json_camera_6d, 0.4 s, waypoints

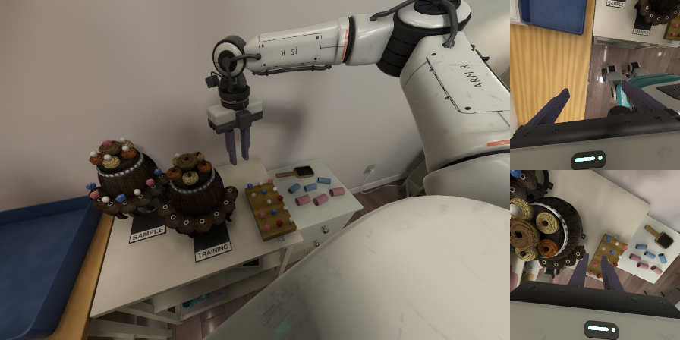R -47 -37 519, -1 71 71, 81 -41 42, 30. L -333 161 -37, 0 71 71, 83 -40 39, 128. Base. Head -34 45. Camera 599, 0 -71 -71
{"right": {"position": [-0.047, -0.037, 0.519], "rotation": [-0.587, -0.578, 0.567, 0.809, -0.411, 0.419], "gripper": 0.030}, "left": {"position": [-0.333, 0.161, -0.037], "rotation": [-0.558, -0.587, 0.586, 0.830, -0.397, 0.393], "gripper": 0.128}, "base": [0.000, 0.000, 0.000], "head": [-0.593, 0.787]}

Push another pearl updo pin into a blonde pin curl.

{"right": {"position": [0.040, 0.072, 0.604], "rotation": [-0.352, -0.663, 0.660, 0.936, -0.247, 0.251], "gripper": 0.030}, "left": {"position": [-0.333, 0.161, -0.037], "rotation": [-0.558, -0.587, 0.586, 0.830, -0.396, 0.393], "gripper": 0.128}, "base": [0.000, 0.000, 0.000], "head": [-0.593, 0.787]}
